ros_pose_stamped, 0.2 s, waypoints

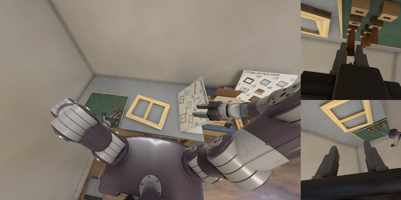R 325 -216 366, 30 63 -72, -90 44 1, 52. L 324 368 96, 79 0 -61, 0 100 0, 19. Base. Camera 11 12 885, 55 8 -83, 15 -99 0
right_pose: {position: {x: 0.3251, y: -0.2157, z: 0.3659}, orientation: {x: -0.489, y: 0.786, z: 0.204, w: 0.317}}
right_gripper: {position: 0.0518}
left_pose: {position: {x: 0.3239, y: 0.3680, z: 0.0963}, orientation: {x: -0.001, y: 0.897, z: -0.001, w: 0.441}}
left_gripper: {position: 0.0192}
base: {forward: 0.0000, left: 0.0000, turn_left: 0.000}

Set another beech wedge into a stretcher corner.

right_pose: {position: {x: 0.3248, y: -0.2160, z: 0.3661}, orientation: {x: -0.489, y: 0.786, z: 0.204, w: 0.318}}
left_pose: {position: {x: 0.3283, y: 0.3609, z: 0.1253}, orientation: {x: 0.042, y: 0.897, z: 0.006, w: 0.439}}
left_gripper: {position: 0.0001}
